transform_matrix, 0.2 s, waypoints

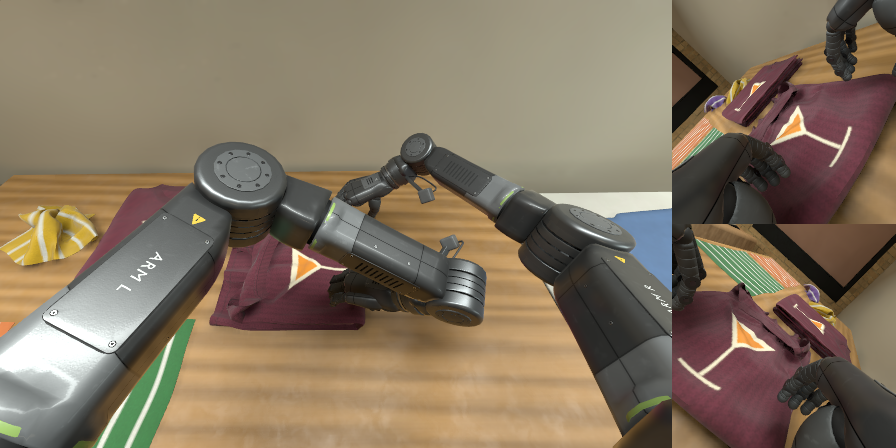R 548 -43 866, -4 21 -98, -17 96 21, 50, tips 15 14 125, 21 79 126, 4 80 126, -12 80 122, -28 82 109. L 349 -45 866, 9 17 -98, -46 -87 -19, 50, tips 15 -14 124, 21 -80 126, 4 -79 126, -12 -80 122, -28 -82 109. Base. Head 0 46. Camera 97 -2 1372, 66 0 -75, 0 -100 0
right matrix: -0.985 -0.169 -0.038 0.548 -0.173 0.962 0.210 -0.043 0.001 0.213 -0.977 0.866; gripper: 0.050; thumb: 0.015 0.014 0.125; index: 0.021 0.079 0.126; middle: 0.004 0.080 0.126; ring: -0.012 0.080 0.122; little: -0.028 0.082 0.109
left matrix: 0.883 -0.461 0.086 0.349 -0.469 -0.867 0.170 -0.045 -0.004 -0.190 -0.982 0.866; gripper: 0.050; thumb: 0.015 -0.014 0.124; index: 0.021 -0.080 0.126; middle: 0.004 -0.079 0.126; ring: -0.012 -0.080 0.122; little: -0.028 -0.082 0.109
base: 0.000 0.000 0.000
head: 0.000 0.799

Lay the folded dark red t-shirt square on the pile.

right matrix: -0.983 -0.178 -0.041 0.547 -0.182 0.960 0.214 -0.043 0.001 0.218 -0.976 0.863; middle: 0.004 0.079 0.126; ring: -0.012 0.081 0.122; little: -0.028 0.083 0.109
left matrix: 0.890 -0.447 0.089 0.347 -0.455 -0.872 0.178 -0.046 -0.002 -0.199 -0.980 0.864; index: 0.021 -0.079 0.126
base: 0.000 -0.001 -0.001
head: -0.003 0.799
